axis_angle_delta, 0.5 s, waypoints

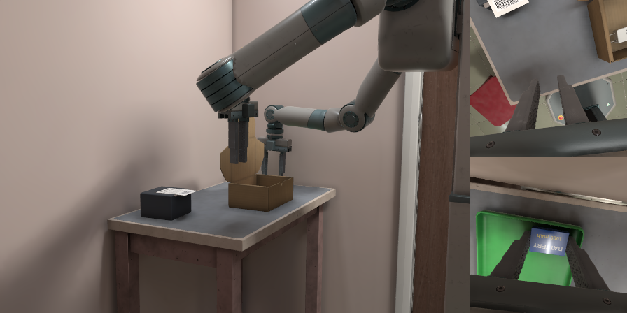R 644 -430 25, 4 0 -100, -100 0 -4, 57. L 510 113 183, 0 0 -100, -17 -98 0, 30. Base. Camera -192 1446 392, 47 -87 -13, -88 -47 0

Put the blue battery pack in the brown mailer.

right position: -1.6 2.2 8.7; rotation: -0.08 -0.93 0.36 20.3; gripper: 5.3
left position: -0.1 0.0 0.0
base: 0.0 0.0 0.0
